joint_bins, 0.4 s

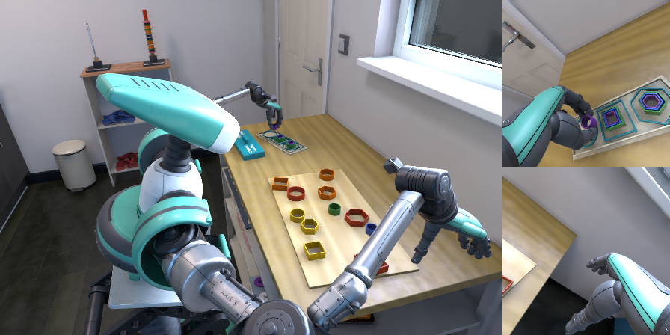R joints 122 71 -81 98 -99 79 -152, 591 -349 194, 0 0 -100, 100 -1 0, 96, tips 15 -12 123, 21 106 124, 4 106 125, -13 107 122, -28 104 102. L joints 109 82 -85 66 81 -61 12, 565 656 73, 0 -2 -100, -89 -45 1, 19, tips 14 -30 125, 24 -63 126, 6 -65 125, -10 -40 63, -21 -39 57. Torso joints 131. Base. Camera 115 -746 696, 20 84 -50, 97 -25 -5

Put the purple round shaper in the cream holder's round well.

128 128 128 128 128 128 128 255 128 128 128 128 128 128 128 128 128 128 128 128 128 128 128 147 116 98 89 148 139 104 12 128 128 128 128 128 128 128 128 128 128 128 128 128 128 128 127 128 128 128
